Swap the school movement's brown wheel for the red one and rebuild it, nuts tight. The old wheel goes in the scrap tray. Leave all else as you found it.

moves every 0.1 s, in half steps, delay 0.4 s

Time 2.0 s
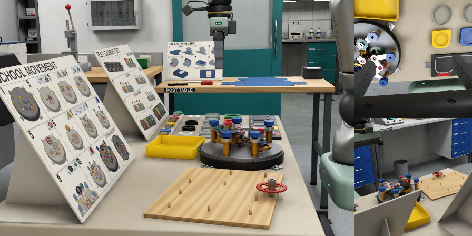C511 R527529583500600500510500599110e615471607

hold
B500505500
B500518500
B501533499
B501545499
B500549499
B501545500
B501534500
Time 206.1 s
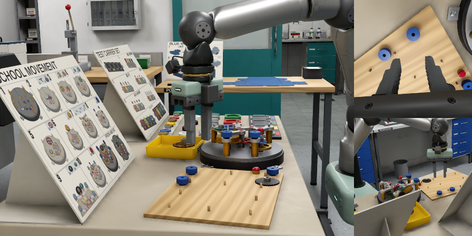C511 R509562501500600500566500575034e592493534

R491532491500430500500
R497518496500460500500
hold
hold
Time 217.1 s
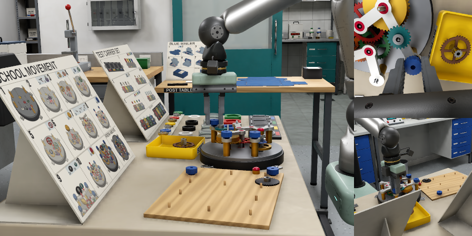C511 R522564559500600500401500513022e606473574

R502500501500618500500
R502500501500618500500
R500500500500616500500
R500500500500616500500e503502486
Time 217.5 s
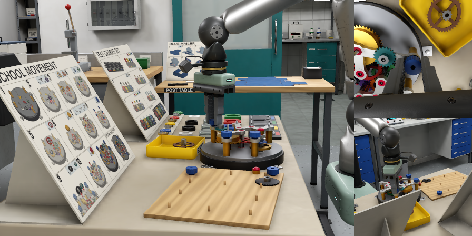C511 R522564559500600500439500579022e606473573

R500498500500618500500
R500498500500618500500
R500498500500618500500
R500498500500618500500
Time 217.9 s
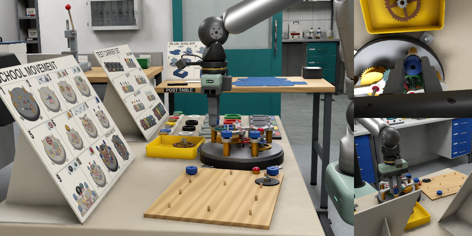C511 R522564559500600500534500594022e606474571

R500498500500618500500
R500498500500618500500e503502481
R500498500500618500500
R500498500500616500500
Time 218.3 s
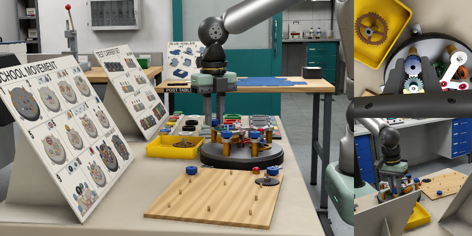C511 R522564559500600500595500532022e606474568

R500498500500600500512
R500498500500518500500
R500498500500430500500
R500500500500390500500
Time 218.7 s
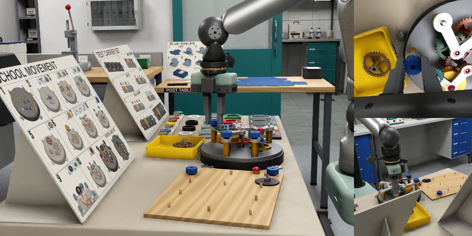C511 R522564559500600500584500445022e607474565

R500500500500382500500
R500500500500382500500
R500500500500382500500
R500500500500384500500
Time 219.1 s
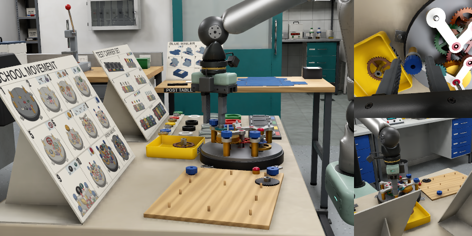C511 R522564559500600500587500451034e607474565

R500500500500384500500
R500500500500382500500e500500504
R500500500500382500500
R500500500500384500500
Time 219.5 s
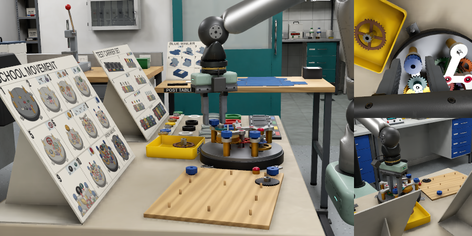C511 R522564559500600500592500538034e606474568

R500500500500382500500
R500500500500382500500
R500500500500384500500
R500500500500384500500
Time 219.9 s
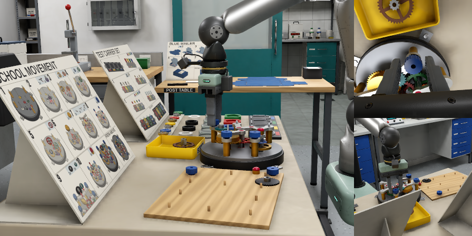C511 R522564559500600500528500596034e606474570

R500500500500382500500
R500500500500382500500
R500500500500384500500
R500500500500384500500
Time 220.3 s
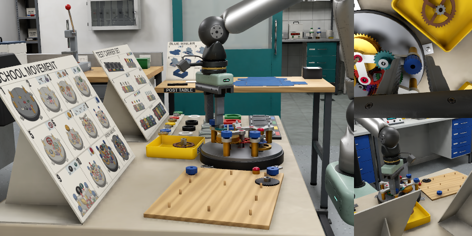C511 R522564559500600500442500582034e606473573

R500500500500382500500
R500500500500382500500e500498500
R500500500500384500500
R501500498499384502500
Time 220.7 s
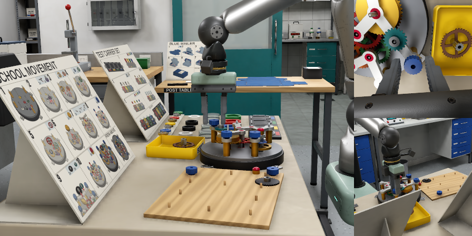C511 R522564559500600500401500517034e605473574

R500500500499390502500
R500500500500432500500
R500500500500478500500
R500500500
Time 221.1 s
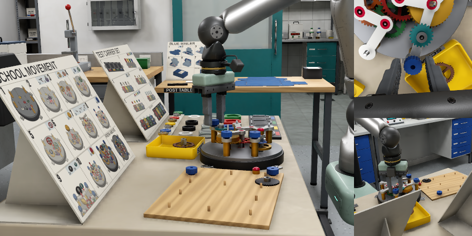C511 R522564559500600500426500433034e605473575

R500500500500500500500
R500500500500508500466
R500500500500550500500
R500500500500596500500
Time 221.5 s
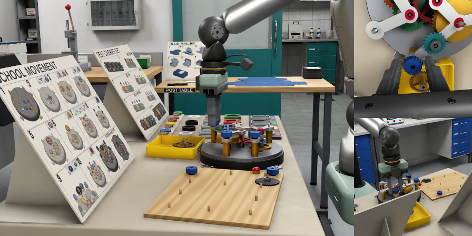C511 R522564559500600500469500405034e605473576

R500500500500614500500
R500500500500616500500
R500500500500616500500
R500500500500618500500
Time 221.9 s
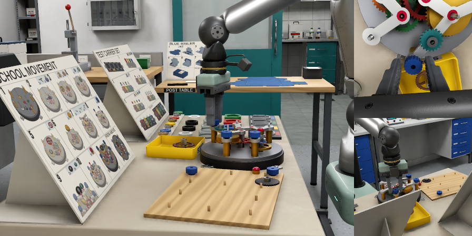C511 R522564559500600500454500411034e605473576

R500500500501618498500
R500500500500616500500e501502485
R500500500500616500500
R500500500500618500500
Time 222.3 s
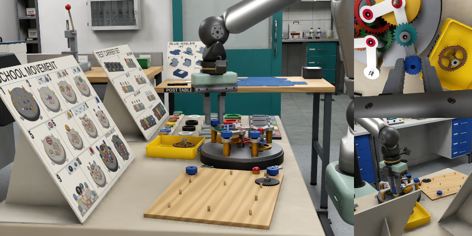C511 R522564559500600500400500490023e605473575

R500500500500618500500
R500500500500618500500
R500500500500618500500
R500500500500618500500
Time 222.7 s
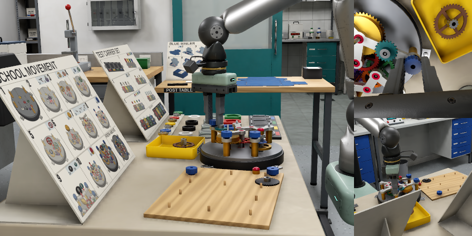C511 R522564559500600500430500571022e606473572

R500500500500618500500
R500500500500616500500
R500500500500616500500
R500500500500618500500e504502484
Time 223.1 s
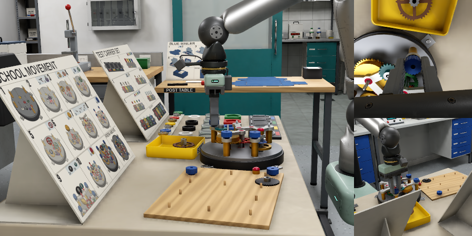C511 R522564559500600500513500599022e606473571

R500500500500618500500
R500500500500616500500
R500500500500618500500
R500500500500618500500
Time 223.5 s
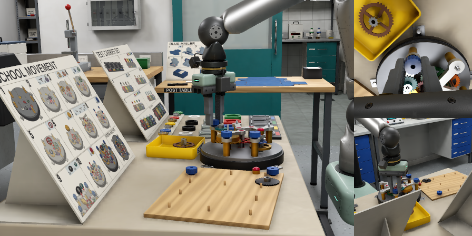C511 R522564559500600500585500552022e606474569

R500500500500616500500
R500498500500600500512e503504481
R500498500500518500500
R500500500500430500500
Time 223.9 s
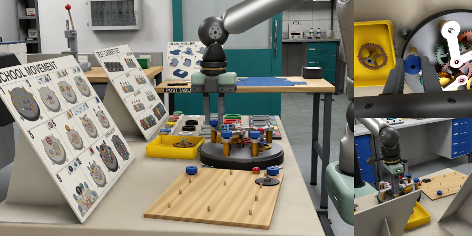C511 R522564559500600500594500465022e607474566

R499502502500390500500
R500500500500382500500
R501498498500382500500
R500500500500382500500
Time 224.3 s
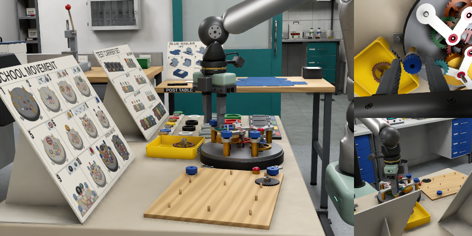C511 R522564559500600500575500433034e607475564

R500500500500384500500
R500500500500384500500
R500500500500382500500
R500500500500382500500
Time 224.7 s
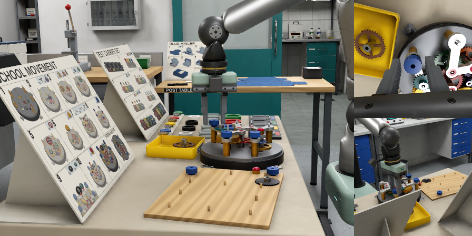C511 R522564559500600500599500517034e607474567

R500500500500382500500
R500500500500384500500
R500500500500382500500e499500502
R500500500500382500500
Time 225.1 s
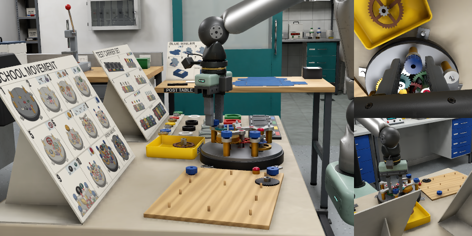C511 R522564559500600500548500587034e606474570

R500502500500384500500
R499500502500384500500
R500500500500382500500
R500500500500382500500
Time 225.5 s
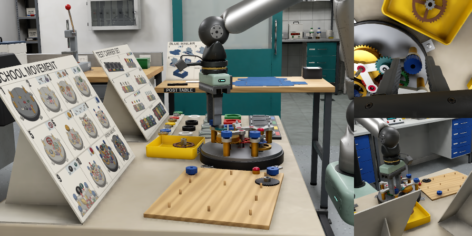C511 R522564559500600500461500592034e606473572

R500500500500384500500
R500500500500384500500
R500500500500382500500
R500498500499382502500
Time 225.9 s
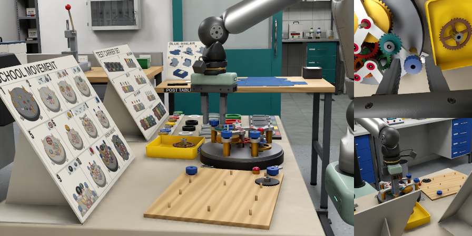C511 R522564559500600500404500527034e605473574

R500498500499382502500
R500500500500398500466
R500502500500478500500
R500500500500560500500e503500490
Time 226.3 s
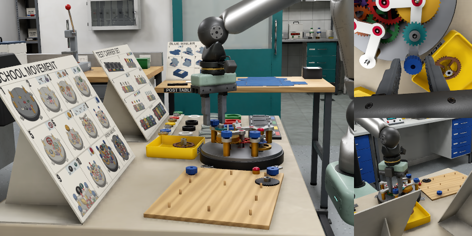C511 R522564559500600500419500442034e605473575

R500500500500598500500
R500500500500606500500
R500500500500604500500
R500500500500604500500
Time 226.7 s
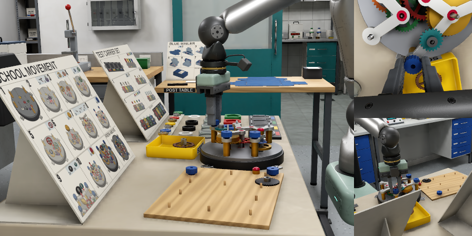C511 R522564559500600500448500415024e605473577

R500500500500604500500
R500500500500604500500
R500500500500604500500
R500500500500604500500
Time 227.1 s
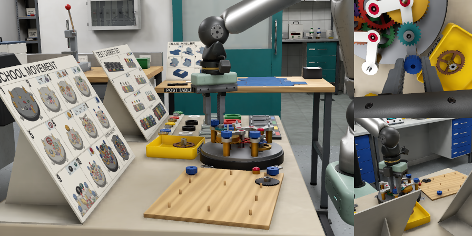C511 R522564559500600500403500477024e605473575

R500500500500604500500
R500500500500604500500
R500500500500606500500e500500487
R500500500500598500500
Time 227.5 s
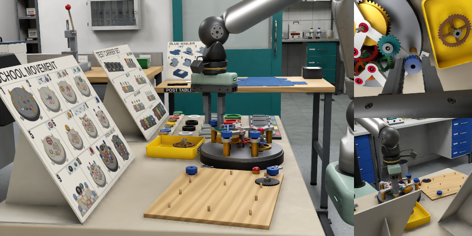C511 R522564559500600500411500545024e606473574

R500500500500560500500
R500500500498520499500
hold
hold
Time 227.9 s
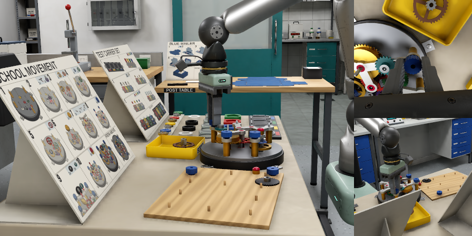C511 R522564559500600500479500598024e606473572

R500500500500538500500
R500500500500578500500
R500500500500590500500
R500500500500590500500
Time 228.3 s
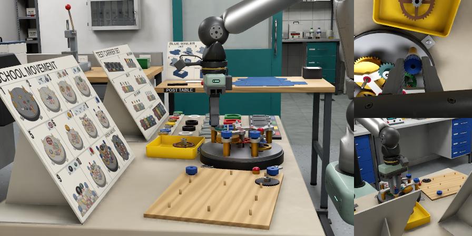C511 R522564559500600500497500600024e606473571

R500500500500590500500
R500500500500590500500
R500500500500592500500
R500500500500592500500e503502486
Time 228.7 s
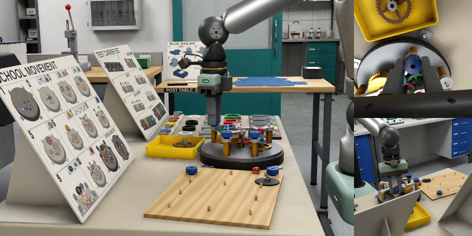C511 R522564559500600500542500591024e606473570

R500500500500590500500
R500500500500592500500
R500500500500592500500
R500500500500590500500
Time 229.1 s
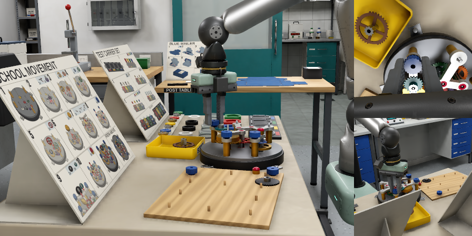C511 R522564559500600500590500543024e606474569

R500500500500592500500
R500500500500492500500
hold
hold
